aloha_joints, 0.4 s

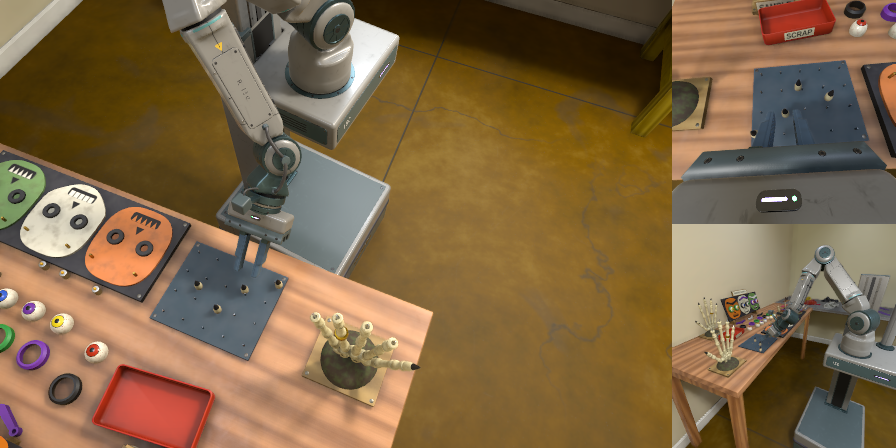R joints 115 42 50 134 -139 44 -49, 187 -495 63, 9 -70 -71, -99 -12 0, 25. Torso joints 489. Base. Camera 474 -728 871, -20 43 -88, 88 48 3
[2.007, 0.727, 0.867, 2.341, -2.418, 0.761, -0.861, 0.23, 0.489, 0.000, 0.000, 0.000]

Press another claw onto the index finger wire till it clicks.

[1.998, 0.748, 0.856, 2.332, -2.431, 0.774, -0.858, 0.23, 0.489, 0.000, 0.000, 0.000]
